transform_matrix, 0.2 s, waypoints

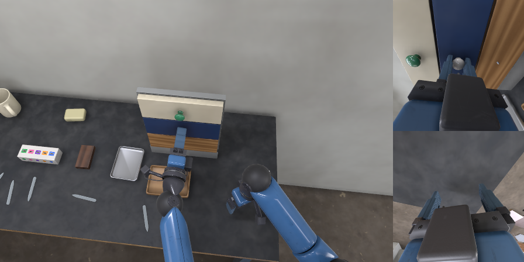R 450 -101 71, 0 0 -100, 0 -100 0, 94. L 694 17 210, 86 -50 0, 6 10 -99, 29. Camera 257 155 1039, 45 -20 -87, -40 -92 0
right matrix: 1.000 0.000 -0.001 0.450 0.000 -1.000 0.000 -0.101 -0.001 0.000 -1.000 0.071; gripper: 0.094
left matrix: -0.499 0.057 0.865 0.694 -0.859 0.102 -0.502 0.017 -0.117 -0.993 -0.003 0.210; gripper: 0.029

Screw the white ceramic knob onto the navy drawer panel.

right matrix: 1.000 0.000 0.000 0.450 0.000 -1.000 0.000 -0.102 0.000 0.000 -1.000 0.072
left matrix: -0.393 -0.311 0.865 0.694 -0.676 -0.540 -0.501 0.017 0.623 -0.782 0.002 0.212; gripper: 0.037
